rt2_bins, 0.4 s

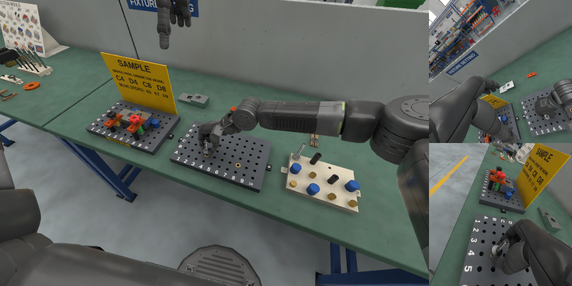R 434 122 56, -21 12 -97, 50 86 0, 11, tips 15 28 124, 15 62 126, 7 45 63, -10 43 56, -22 41 51. L 429 167 429, 0 0 -100, -100 0 0, 96, tips 15 12 123, 21 -106 124, 4 -106 125, -13 -107 122, -28 -104 102. Base. Head 12 50. Camera 74 17 546, 62 13 -77, 20 -98 0

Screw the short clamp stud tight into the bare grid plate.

0 127 128 126 128 128 128 255 128 128 128 128 128 128 128 128 128 128 128 128 128 128 128 128 128 128 128 128 128 0 128 128 128 128 128 128 128 128 128 128 128 128 128 128 128 128 128 128 128 128
